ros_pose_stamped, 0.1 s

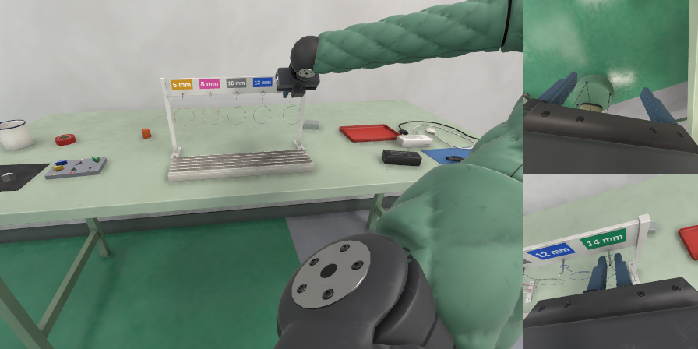R 409 -866 195, 47 -65 -60, -81 -59 0, 15. L 677 -73 162, 0 0 -100, 0 -100 0, 110. Camera 99 -85 407, 40 -76 -52, -89 -46 0
right_pose: {position: {x: 0.4095, y: -0.8662, z: 0.1954}, orientation: {x: 0.796, y: -0.407, z: 0.399, w: 0.204}}
right_gripper: {position: 0.0153}
left_pose: {position: {x: 0.6773, y: -0.0730, z: 0.1620}, orientation: {x: -1.000, y: 0.000, z: 0.001, w: 0.001}}
left_gripper: {position: 0.1100}

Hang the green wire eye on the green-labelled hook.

right_pose: {position: {x: 0.4099, y: -0.8660, z: 0.1957}, orientation: {x: 0.796, y: -0.407, z: 0.399, w: 0.204}}
right_gripper: {position: 0.0263}
left_pose: {position: {x: 0.6772, y: -0.0727, z: 0.1621}, orientation: {x: -1.000, y: 0.000, z: 0.001, w: 0.001}}
